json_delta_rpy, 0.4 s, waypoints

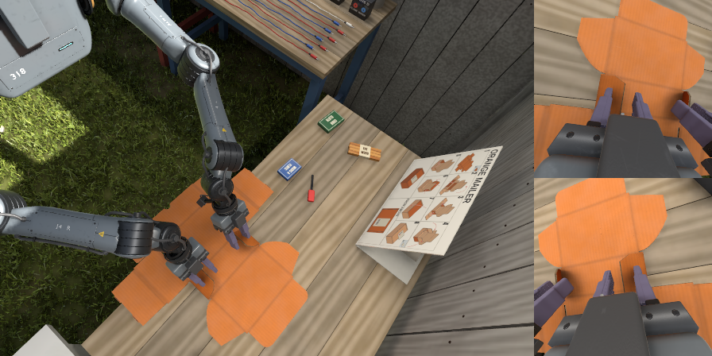R 725 -95 54, 52 10 -85, -2 -99 -14, 38. L 729 42 56, 53 -13 -84, -3 -99 14, 38. Base. Camera 893 -192 1025, -21 41 -89, 77 63 10

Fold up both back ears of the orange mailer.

{"right": {"position": {"x": -0.7, "y": 7.2, "z": -6.0}, "rotation": {"roll": 0.4, "pitch": -0.2, "yaw": 0.0}}, "left": {"position": {"x": -0.5, "y": -5.6, "z": -6.0}, "rotation": {"roll": 0.0, "pitch": 0.3, "yaw": 0.3}}, "base": {"forward": -0.1, "left": 0.1, "turn_left": 0.0}}
